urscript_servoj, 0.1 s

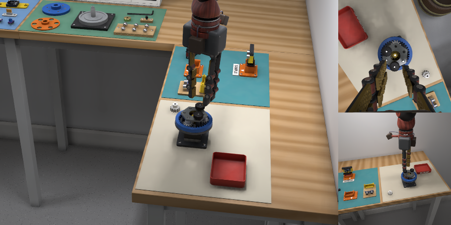R joints -20 40 31 53 1 56 135, 728 251 128, -1 0 -100, -90 43 1, 34. Torso joints 325. Camera 754 -922 849, -7 83 -56, 99 10 2
servoj([-0.3414, 0.6998, 0.5379, 0.9283, 0.0089, 0.9745, 2.3564])
rq_move(190)
set_torso([0.325])

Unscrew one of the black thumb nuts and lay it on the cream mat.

servoj([-0.3414, 0.7097, 0.5473, 0.9289, 0.0095, 0.9492, 2.3553])
rq_move(194)
